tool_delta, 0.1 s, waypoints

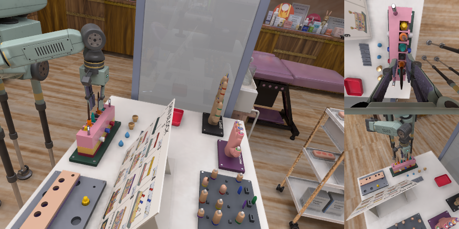R -217 460 731, 0 100 0, -100 0 9, 21. Camera 622, 8 53 84, 99 -14 0

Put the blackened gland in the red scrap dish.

R500500515500500500500
